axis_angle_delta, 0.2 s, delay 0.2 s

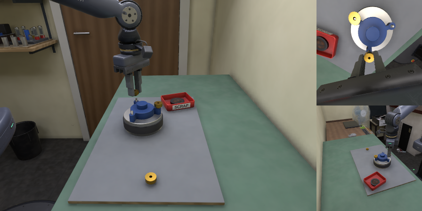R 593 -24 116, 1 0 -100, -80 -61 -1, 24. Camera 496 -613 365, 25 85 -46, 95 -30 -3

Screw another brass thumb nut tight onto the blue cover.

position: 0.0 0.0 -0.6; rotation: -0.03 -0.22 0.97 1.6; gripper: 1.2
